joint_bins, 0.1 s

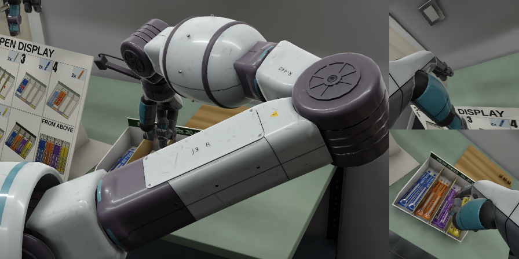R joints 29 113 19 135 98 -74 69, 510 -326 130, -33 11 -94, 90 -26 -35, 0, tips 44 95 117, 41 136 150, 7 50 80. L joints 142 28 -73 96 72 -98 64, 783 6 321, 0 0 -100, -100 0 0, 119, tips 22 14 152, 30 -130 154, 6 -130 154. Torso joints 273. Base. Camera -589 -543 852, 85 10 -52, 9 -99 -5

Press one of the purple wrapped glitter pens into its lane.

127 127 126 129 125 129 129 0 128 128 128 128 128 128 128 128 128 128 128 128 128 128 128 128 255 128 128 128 128 128 128 128 128 128 128 128 128 128
